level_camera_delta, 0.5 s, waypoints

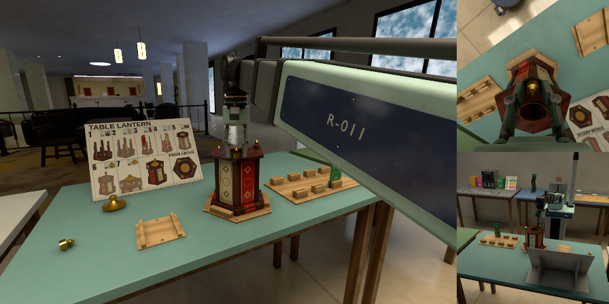R 20 161 591, 0 100 0, -100 0 3, 33. Camera 365, 0 26 97, 100 2 0

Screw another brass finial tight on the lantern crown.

R500500500500564500483
